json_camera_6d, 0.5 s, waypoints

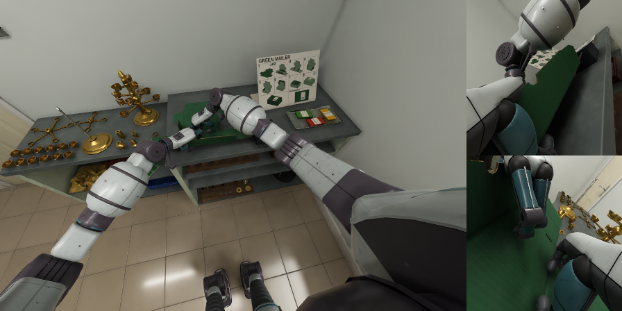R -180 -134 919, -2 54 84, -99 10 -9, 28, tips 22 25 133, 24 92 135, 8 54 93. L -198 -72 827, 19 12 97, -62 78 3, 18, tips 27 -31 134, 26 -84 135, 9 -54 93. Base. Camera 693, 0 -56 -83
{"right": {"position": [-0.180, -0.134, 0.919], "rotation": [0.128, 0.839, -0.529, -0.991, 0.096, -0.088], "gripper": 0.028, "thumb": [0.022, 0.025, 0.133], "index": [0.024, 0.092, 0.135], "middle": [0.008, 0.054, 0.093]}, "left": {"position": [-0.198, -0.072, 0.827], "rotation": [0.758, 0.614, -0.221, -0.624, 0.781, 0.028], "gripper": 0.018, "thumb": [0.027, -0.031, 0.134], "index": [0.026, -0.084, 0.135], "middle": [0.009, -0.054, 0.093]}, "base": [0.000, 0.000, 0.000]}

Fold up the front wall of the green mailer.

{"right": {"position": [-0.177, -0.115, 0.936], "rotation": [0.140, 0.834, -0.534, -0.990, 0.114, -0.081], "gripper": 0.034, "thumb": [0.029, 0.021, 0.136], "index": [0.024, 0.097, 0.139], "middle": [0.008, 0.054, 0.093]}, "left": {"position": [-0.194, -0.076, 0.825], "rotation": [0.739, 0.630, -0.238, -0.644, 0.765, 0.026], "gripper": 0.025, "thumb": [0.018, -0.026, 0.134], "index": [0.025, -0.090, 0.135], "middle": [0.009, -0.054, 0.093]}, "base": [0.000, 0.000, -0.001]}
